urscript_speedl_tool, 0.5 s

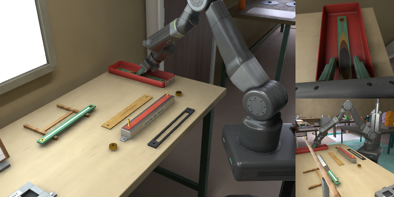R -54 684 1488, -56 74 38, 56 0 83, 40. Base. Camera 705, -1 49 87, 100 3 0

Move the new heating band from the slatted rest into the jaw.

speedl(in_tool([0.091, -0.030, -0.103, 0.06, 0.00, -0.06]), a=5)
rq_move(153)
set_base([0.000, 0.000, 0.000])
